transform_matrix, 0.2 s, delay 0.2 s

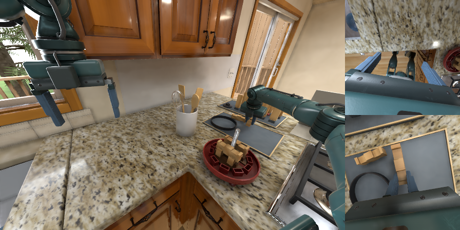R 525 -652 73, 13 -35 -93, -94 -33 -1, 21. L 408 85 301, 0 0 -100, 0 -100 0, 110. Base. Camera 116 -29 435, 83 -28 -48, -31 -95 0
right matrix: 0.305 -0.943 0.135 0.525 -0.875 -0.333 -0.351 -0.652 0.376 -0.011 -0.926 0.073; gripper: 0.021
left matrix: 1.000 0.002 0.000 0.408 0.002 -1.000 -0.001 0.085 0.000 0.001 -1.000 0.301; gripper: 0.110
base: 0.000 0.000 0.000

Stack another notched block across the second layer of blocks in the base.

right matrix: 0.298 -0.947 0.121 0.500 -0.879 -0.321 -0.353 -0.558 0.373 -0.002 -0.928 0.120; gripper: 0.011
left matrix: 1.000 0.001 0.000 0.408 0.001 -1.000 -0.001 0.085 0.000 0.001 -1.000 0.301
